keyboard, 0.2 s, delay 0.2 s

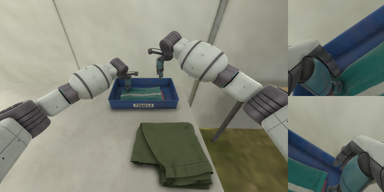R 107 380 697, 0 100 -4, 0 4 100, 53, tips 21 22 153, 30 95 155, 6 95 155. L -119 509 716, 0 100 -2, -1 -2 -100, 12, tips 22 -43 152, 30 -74 154, 6 -76 154. Base. Head 0 39. Camera 556, 0 63 78, 100 0 0

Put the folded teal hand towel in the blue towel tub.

L> r1 s2 i2 x12 thumb 0 -2 -1 index 0 3 -1 middle 0 1 0
